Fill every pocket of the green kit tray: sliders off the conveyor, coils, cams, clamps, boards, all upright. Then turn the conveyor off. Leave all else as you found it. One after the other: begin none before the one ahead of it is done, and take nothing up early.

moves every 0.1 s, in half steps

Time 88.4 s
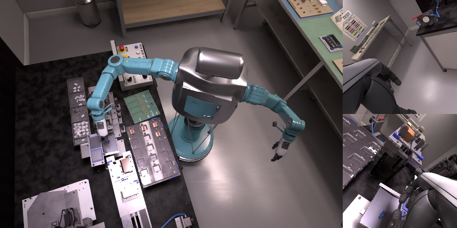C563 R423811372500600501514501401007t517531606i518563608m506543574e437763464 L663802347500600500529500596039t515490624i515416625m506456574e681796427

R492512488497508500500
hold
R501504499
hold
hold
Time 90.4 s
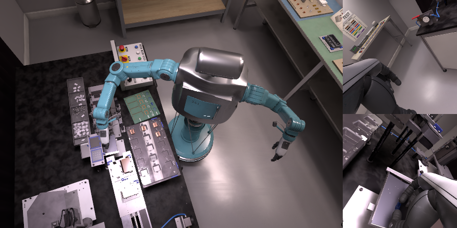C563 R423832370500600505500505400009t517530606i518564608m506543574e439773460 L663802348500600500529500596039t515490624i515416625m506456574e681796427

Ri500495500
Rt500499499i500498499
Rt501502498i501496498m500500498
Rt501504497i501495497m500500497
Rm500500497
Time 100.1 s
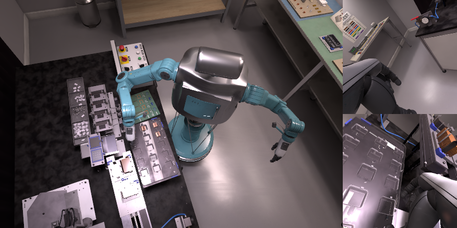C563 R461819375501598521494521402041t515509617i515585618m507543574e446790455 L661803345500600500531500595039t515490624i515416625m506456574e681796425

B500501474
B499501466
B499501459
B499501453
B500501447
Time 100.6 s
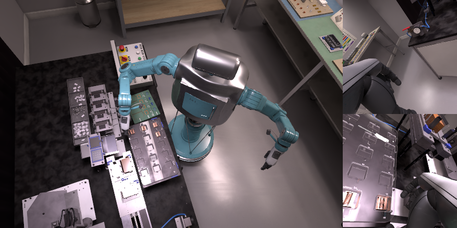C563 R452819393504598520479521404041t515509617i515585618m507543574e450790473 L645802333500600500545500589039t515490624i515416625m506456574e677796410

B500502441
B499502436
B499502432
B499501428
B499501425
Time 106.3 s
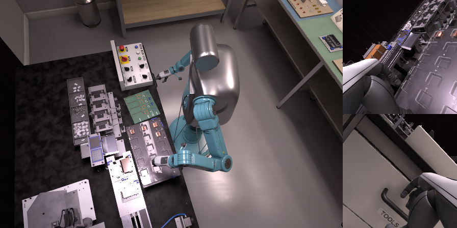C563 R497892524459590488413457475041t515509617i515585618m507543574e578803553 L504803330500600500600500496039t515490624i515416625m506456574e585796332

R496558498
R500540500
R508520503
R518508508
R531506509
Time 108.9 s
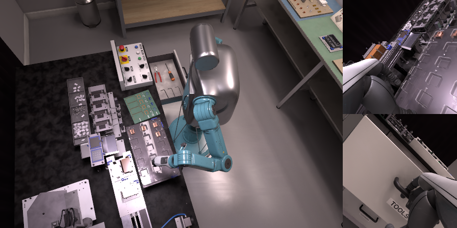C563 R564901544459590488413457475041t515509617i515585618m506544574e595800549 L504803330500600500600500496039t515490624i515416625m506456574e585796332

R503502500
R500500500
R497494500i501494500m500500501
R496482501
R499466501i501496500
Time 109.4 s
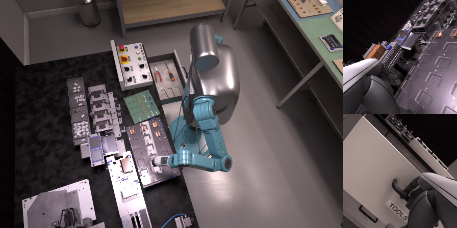C563 R563899544460591488413458475039t515509617i515582618m507544575e595797551 L504803330500600500600500496039t515490624i515416625m506456574e585796332

R501450501i501498499
R503440500t500502497i500501500m500500499
R500434500t501508490i499504500
R497428500t501511490i499505500e494432547
R497418500t501511493e481426550
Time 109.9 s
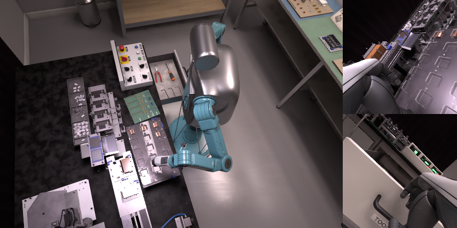C563 R563881544460591489413458475031t516518608i515584618m507544574e597781562 L504802330500600500600500496039t515490624i515416625m506456574e585796332

R499410499t501509497e469422551
R499406499t502510499e443426553
R499410499e425438549
R500422500e431456535
R500438503e444468522
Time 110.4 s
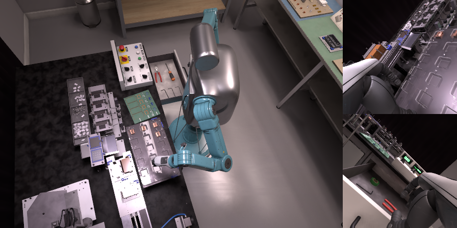C563 R563859543460591488413459475021t518529606i515585618m507544574e582762575 L504803330500600500600500496039t515490624i515416625m506456574e585796332

R500466503
R499488501t500499501
Rt499494500i501492499m500500499
Rt499491500i500497496m499500500
Rt500499500i501494490
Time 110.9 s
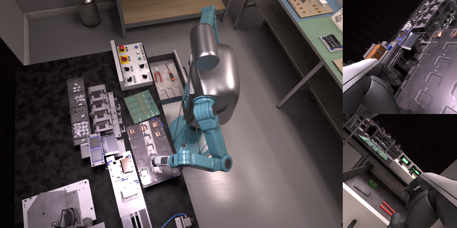C563 R563856544460591488413458475024t517523606i516580615m506544574e578760577 L504803330500600500600500496039t515490624i515416625m506456574e585796332

Rt500506500i501492491
R499502499i501490495
R497506494499500499500t500505500i501491499
R496510487t500504500i501489500
R494516476497502497500i501495500
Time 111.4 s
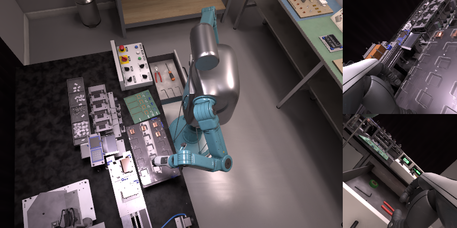C563 R563857542460591488413458475010t517531606i517568608m506544574e579761576 L504802330500600500600500496039t515490624i515416625m506456574e585796332

R488522464496502496500i501495500
R483528456493502493500t500498500i500496500e512524492
R478532444490502493500t500499500i500496500e510530490
R470534430488500493500t500500499i500497499e510538488
R464534415485498492500t501508496i502491495m501500498e515542483
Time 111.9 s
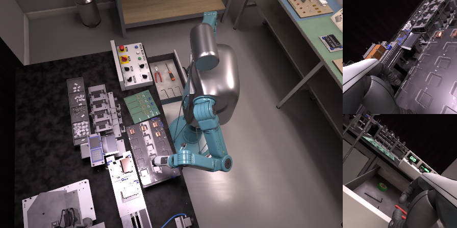C563 R557866526465592481410462480005t517532606i518561608m506544574e582768574 L504803330500600500600500496039t515490624i515416625m506456574e585796332

R456530401482494492500t500501500i500499500m501500500e510546482
R447522385480490494500t501503499i501496499m500500499e502554479
R440516372478484494500t500497502i499504502m500500501e494560476
R439508365480474494500e485560475
R449504370489460494500m500500501e474556478
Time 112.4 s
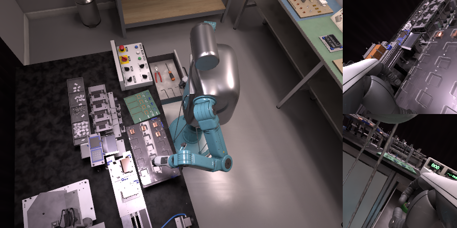C563 R544870496474589462411463475003t518534606i518560607m506544574e583783568 L504802330500600500600500496039t515490624i515416625m506456574e585796332

R463502384497448497500e465546483
R478498403504438502500e458536487
R491492415508430506500e451530491
R501486425507424510500e448526494
R509478434505420514500e446522493
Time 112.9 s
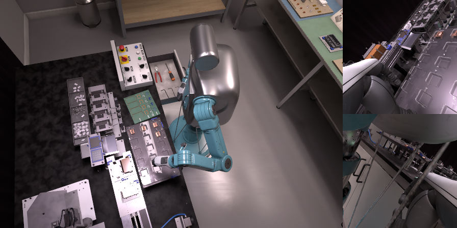C563 R540869468497590456446462425004t518533606i518561607m506544574e572793564 L504803330500600500600500496039t515490624i515416625m506456574e585796332

R517472445502416520500e442518491
R525468457501412524500
R535470470499408528500
R537482490502406531500
R536490510503406533500e434510485
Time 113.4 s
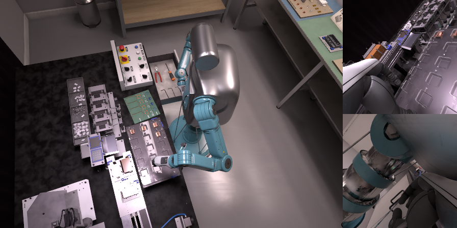C563 R547862460508591460520459411004t518533606i518561607m506544574e557798561 L504803330500600500600500496039t515490624i515416625m506456574e585796332

R529496528506408533500e433504487
R517500544509410530500e434500485
R505502555510414529500
R495504562512418524500
R484502565513422523500
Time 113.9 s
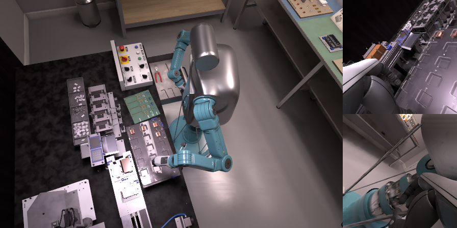C563 R551862473508596475590482461004t518533606i518561607m506544574e541798557 L504802330500600500600500496039t515490624i515416625m506456574e585796332

R474498569515428519500
R470494567515434516500
R465492563517442515500
R464490555517450512500
R464490550515458510500
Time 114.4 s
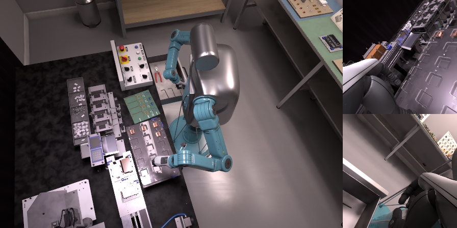C563 R542860490503600491599498512004t518533606i518561607m506544574e529794554 L504803330500600500600500496039t515490624i515416625m506456574e585796332

R469490543515464508500
R473490533513472505500
R479492525510480505500
R487494515506486503500
R494496508
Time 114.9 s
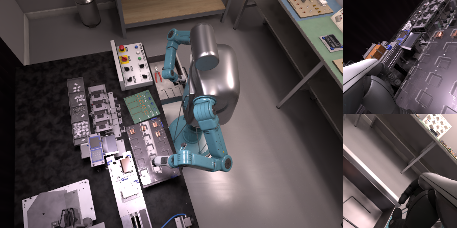C563 R536858497500600499595500532004t518533606i518561607m506544574e524792552 L504802330500600500600500496039t515490624i515416625m506456574e585796332

hold
hold
hold
R501522499
R501544499501500501500
R500566500
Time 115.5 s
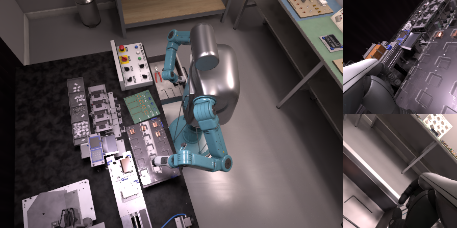C563 R536862497500600500594500533004t518533606i518561607m506544574e525794551 L504803330500600500600500496039t515490624i515416625m506456574e585796332

R500578500
R500578500500500500500
R500572500
R500556500
R500540500
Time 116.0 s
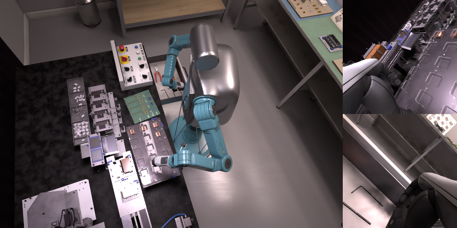C563 R536882497500600500595500533004t518533606i518561607m506544574e526800545 L504803330500600500600500496039t515490624i515416625m506456574e585796332

R500522500
hold
hold
hold
R494514500
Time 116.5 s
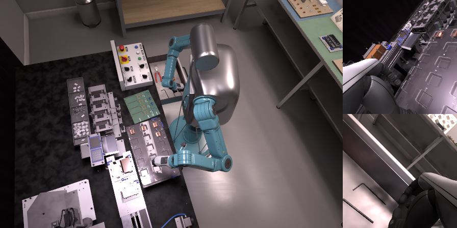C563 R536885497500600500594500533004t518533606i518561607m506544574e527801545 L504802330500600500600500496039t515490624i515416625m506456574e585796332

R490530501
R486546502
R483556502500498500500
R486558502
R490554501
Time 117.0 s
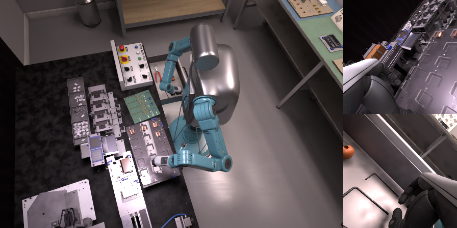C563 R532898498500600500594500533004t518533606i518561607m506544574e526806538 L504803330500600500600500496039t515490624i515416625m506456574e585796332

R496544501
R497532500
R500522500
R500516500
R500512500
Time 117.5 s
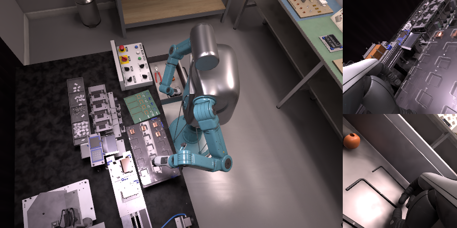C563 R532905498500600500594500534004t518533606i518561607m506544574e527809533 L504802330500600500600500496039t515490624i515416625m506456574e585796332

R500508500
R500504500
hold
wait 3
R500502500
hold
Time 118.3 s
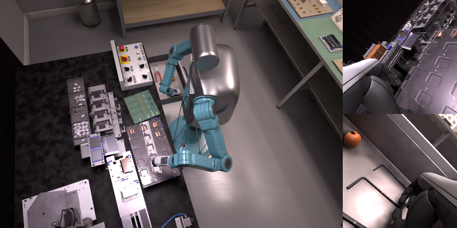C563 R532906498500600500594500533004t518533606i518561607m506544574e528809532 L504802330500600500600500496039t515490624i515416625m506456574e585796332

R500502500
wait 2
Rt500503500i500498500
Rt500505500i501496500
Ri501496500
Ri501495500
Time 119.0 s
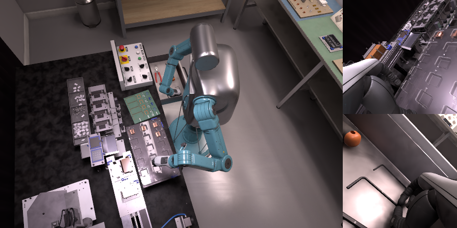C563 R532907498500600500594500534000t518537606i519558607m506544574e528809532 L504803330500600500600500496039t515490624i515416625m506456574e585796332

Ri500496500
Rt500501500i500496500
Rt500501500i500496500
Rt500503500
R500502500t500500499i500499499
Rt500503498i500498498m500500498
Rt501505497i501496497m500500497
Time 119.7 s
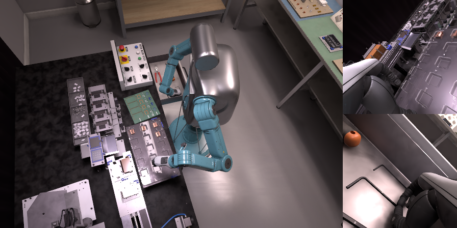C563 R532907498500600500594500533000t518538606i519553607m506544574e528809532 L504803330500600500600500496039t515490624i515416625m506456574e585796332

Rm500500497
Ri501495497m500500497
Rm500500497
R500502500m500500497
Rt500504498i501495498m500500497
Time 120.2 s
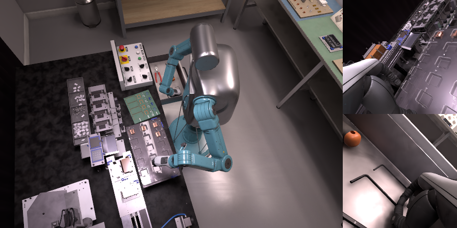C563 R532907498500600500594500533000t518539606i519553607m507544568e528809532 L504802330500600500600500496039t515490624i515416625m506456574e585796332

hold
Rm500500497
hold
Rm500500497
hold
hold
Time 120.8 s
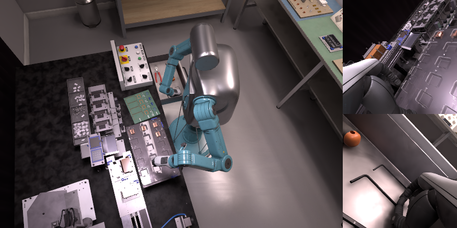C563 R532907498500600500594500533000t518539606i519553607m507544564e528809532 L504803330500600500600500496039t515490624i515416625m506456574e585796332

R500498500t500507496i501493495m500501499
R499496499t501509495i502491494
R500490500i502490494
R500484500t501509495
R499476501
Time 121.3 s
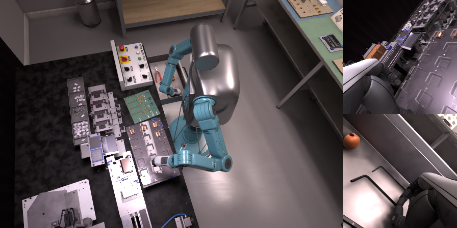C563 R532905498500600500594500534000t518540606i520552608m507545563e527809534 L504802330500600500600500496039t515490624i515416625m506456574e585796332

R499466501
R500452500
R501436499
R500416500
R500400500
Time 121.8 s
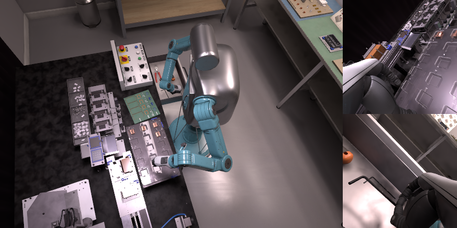C563 R532889498500600500594500534000t518540606i520552608m507545563e526803542 L504803330500600500600500496039t515490624i515416625m506456574e585796332

R497392500
R499390501
R496392501
R487392501501502499500
R472396505501506499500
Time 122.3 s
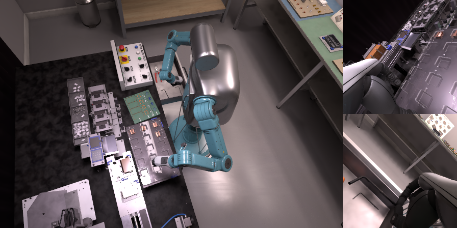C563 R531863498499600500594501534000t518540606i520552608m507545563e523792551 L504802330500600500600500496039t515490624i515416625m506456574e585796332

R456402511501512499500
R439412514499516499500
R426420517499518499500e471440516
R417432520501522499500e468434516
R414442520500530500500e478446512
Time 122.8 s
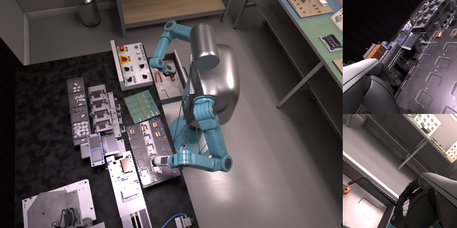C563 R514837502500600500598500519000t518540606i520552608m507545563e517778557 L504802330500600500600500496039t515490624i515416625m506456574e585796332

R426454520499534501500
R440464518500536503500
R450472517501538501500
R457478516500538503500
R464484514501538504500
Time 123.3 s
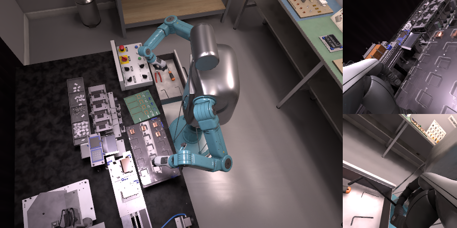C563 R498828507498600500599502485000t518540606i520552608m507545563e517771560 L504803330500600500600500496039t515490624i515416625m506456574e585796332

R468488513501538504500
R471490513500538503500
R474492513500538503500
R476492512503538503500
R478494512503538503500
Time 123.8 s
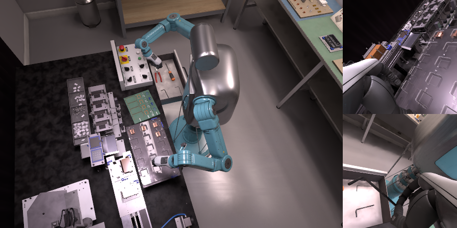C563 R490825510496600502587505452000t518540606i520552608m507545563e521769564 L504802330500600500600500496039t515490624i515416625m506456574e585796332

R480494511501538504500
R480496511500538503500
R481496512501538501500
R483496511501538501500
R486496511503538503500
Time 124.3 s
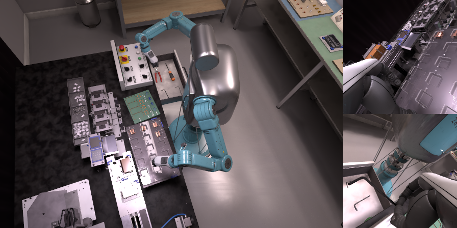C563 R485824513496600505565507424000t518540606i520552608m507545563e525767567 L504803330500600500600500496039t515490624i515416625m506456574e585796332

R486496511503538503500t501509496i502490493
R486496511501538501500
R488496511501536501500
R490496510503536503500
R490496510503538503500
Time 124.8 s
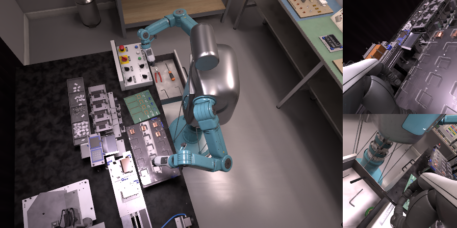C563 R482823516496600509538509408000t518540606i519552608m507545563e531765570 L504803330500600500600500496039t515490624i515416625m506456574e585796332

R490496510503538500500
R493498510503538500500
R493498510503538500500
R494496511501538501500
R495496510501538501500
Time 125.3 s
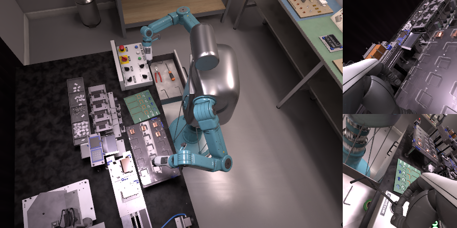C563 R480822519500599512500512401000t518540606i519552608m507545563e537763573 L504803330500600500600500496039t515490624i515416625m506456574e585796332

R497498511503538500500
R497498511503538500500
R497498511501538499500
R498498510501536499500
R498498510503536500500
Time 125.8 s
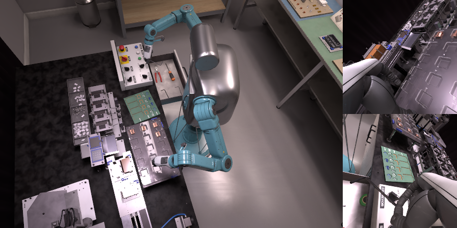C563 R479821522505599513465514407000t518540606i519552608m507545563e542761576 L504802330500600500600500496039t515490624i515416625m506456574e585796332

R498498510503538500500
R498498510501538499500
R498498510501538499500
R500496508501538499500
R501496510501538499500
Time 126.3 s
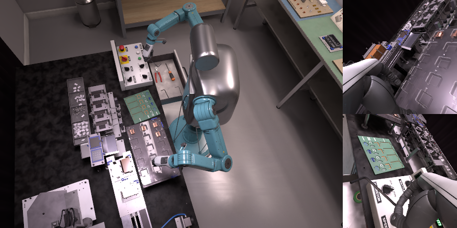C563 R479821525511599513436517425000t518540606i519552608m507545563e546758577 L504803330500600500600500496039t515490624i515416625m506456574e585796332

R500498511501538499500
R500498511501538499500
R501498510501538499500
R501498510501538499500
R501498510503538497500
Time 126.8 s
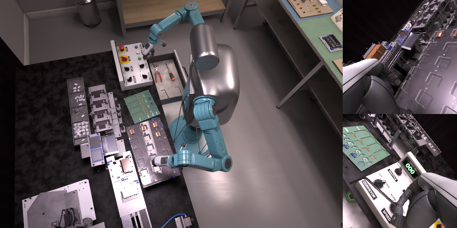C563 R479820527516598509416518450000t518540606i519552608m507545563e549757578 L504802330500600500600500496039t515490624i515416625m506456574e585796332

R500498511502536496500
R500498508500532497500
R501500507500526500500t501508496i503489492
R500500506500518500500
R500500503500510500500
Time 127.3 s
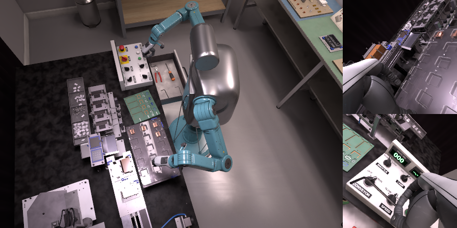C563 R479820529520598505405520477000t518539606i519552608m507545563e549757578 L504802330500600500600500496039t515490624i515416625m506456574e585796332

hold
hold
hold
hold
hold
Re501512499
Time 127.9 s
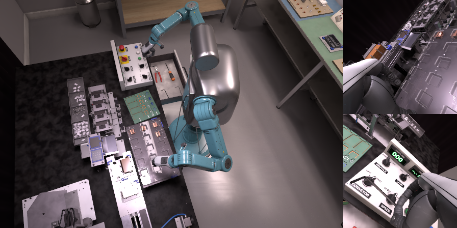C563 R479820529520598504404520479000t518539606i519552608m507545563e549757578 L504802330500600500600500496039t515490624i515416625m506456574e585796332

hold
Re503520497
Re504526496
Re503526494
Re503526494
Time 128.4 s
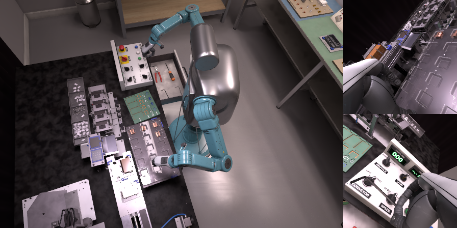C563 R479820529520598504404520479000t518539606i519552608m507545563e551762577 L504802330500600500600500496039t515490624i515416625m506456574e585796332

Re504534493
Re505540490
R500500500501500499500e503544489
Re505552485
Re505552482
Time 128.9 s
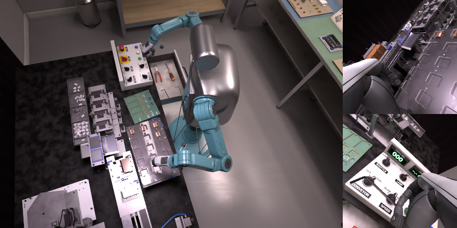C563 R479819529520598505405521479000t518539606i519552608m507545563e552773574 L504802330500600500600500496039t515490624i515416625m506456574e585796332

hold
hold
hold
hold
B500500503
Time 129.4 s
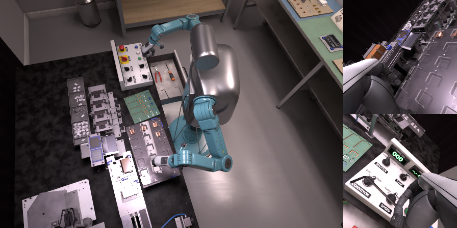C563 R479820530520598505405521479000t518539606i519552608m507545563e552777573 L504803330500600500600500496039t515490624i515416625m506456574e585796332

B500500508
B500500515
B501500522
B501500529
B501500535
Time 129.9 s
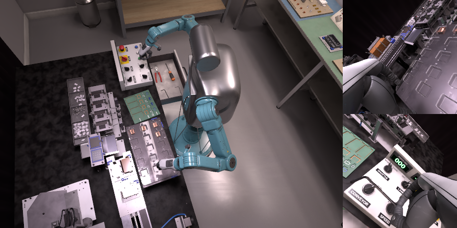C563 R474820524520598506406521474000t518539606i519552608m507545563e543777571 L510802326500600500600500502039t515490624i515416625m506456574e592796333

B501500541
B501500547
B501500553
B502500558
B502501562
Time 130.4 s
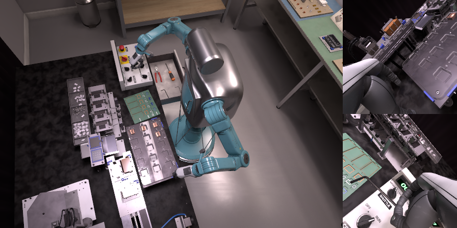C563 R461820505519598510412521457000t518539606i519552608m507545563e518777563 L532802316500600500598500520039t515490624i515416625m506456574e612796339

B502501566
B501500570
B501500574
B502500577
B502500578
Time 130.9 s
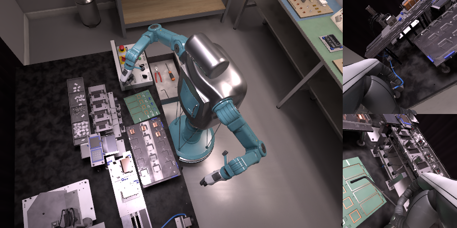C563 R447820467515598515429521433000t518539606i519552608m507545563e487777542 L570802309499600500588500548039t515490624i515416625m506456574e639796353

B502500580
B502501581
B502501582
B502500582
B502500581
